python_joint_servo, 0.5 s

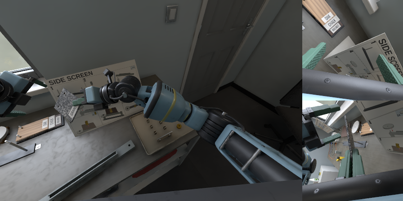R joints 85 1 -64 87 -106 41 34, 476 241 253, 8 94 -33, 61 -31 -73, 3. L joints 78 71 -39 127 -126 96 108, 499 406 266, 57 24 -78, 77 -47 42, 108. Torso joints 428. Base. Head -4 47. Camera 182 -6 558, 68 -5 -73, -7 -100 0
right.servo_j([1.485, 0.016, -1.126, 1.525, -1.845, 0.721, 0.601])
right.gripper.move(0.003)
left.servo_j([1.363, 1.238, -0.684, 2.209, -2.205, 1.668, 1.881])
left.gripper.move(0.108)
torso.move(0.428)
base.move(0.000, 0.000, 0.000)
head.move(-0.075, 0.814)

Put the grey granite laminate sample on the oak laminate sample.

right.servo_j([1.419, -0.106, -1.095, 1.530, -2.241, 0.738, 1.123])
right.gripper.move(0.000)
left.servo_j([1.339, 1.281, -0.642, 2.331, -2.093, 1.445, 1.727])
